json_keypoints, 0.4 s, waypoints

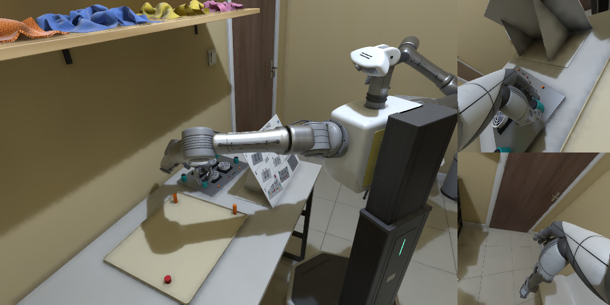R 427 -522 362, 0 0 -100, 100 0 0, 104, tips 9 -10 133, 25 112 135, 7 113 135, -11 113 131. L 493 495 53, 0 0 -100, -13 99 0, 19, tips 16 -33 134, 26 -67 135, 7 -68 135, -11 -47 60. Base. Camera -539 856 819, 78 -38 -49, -46 -89 -5
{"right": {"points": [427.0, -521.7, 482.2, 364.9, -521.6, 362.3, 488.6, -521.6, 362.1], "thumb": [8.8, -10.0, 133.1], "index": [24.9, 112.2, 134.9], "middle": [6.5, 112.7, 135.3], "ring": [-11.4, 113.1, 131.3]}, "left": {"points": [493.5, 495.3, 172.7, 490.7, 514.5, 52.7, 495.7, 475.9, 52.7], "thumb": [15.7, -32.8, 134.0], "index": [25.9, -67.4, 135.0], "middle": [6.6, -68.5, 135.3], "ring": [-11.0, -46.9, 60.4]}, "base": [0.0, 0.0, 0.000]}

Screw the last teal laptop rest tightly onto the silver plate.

{"right": {"points": [427.1, -521.8, 482.1, 365.1, -521.5, 362.2, 488.8, -521.6, 362.0]}, "left": {"points": [493.4, 495.7, 165.2, 491.6, 507.6, 45.2, 494.7, 483.6, 45.2], "thumb": [15.7, -48.8, 129.0], "index": [24.4, -59.0, 132.4], "middle": [6.4, -59.9, 132.1], "ring": [-11.0, -47.0, 60.4]}}
